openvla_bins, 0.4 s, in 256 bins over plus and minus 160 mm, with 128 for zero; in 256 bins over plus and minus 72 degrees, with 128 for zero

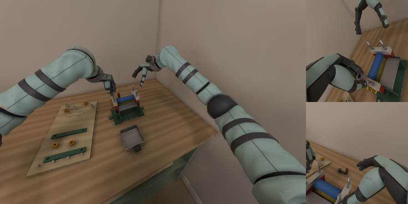R -82 -117 551, -53 78 34, -47 -60 65, 81, tips 13 -11 103, 20 90 104, 6 89 106. L -199 -47 495, 2 76 65, -4 65 -76, 10, tips 14 -27 105, 21 -52 106, 5 -48 105. Base. Camera 476, 4 -77 -63

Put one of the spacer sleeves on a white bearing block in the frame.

128 128 128 128 128 128 255 128 128 128 128 128 128 128 128 128 128 135 133 128 127 129 0 128 128 128 128 128 128 128 128 128 128 128 128
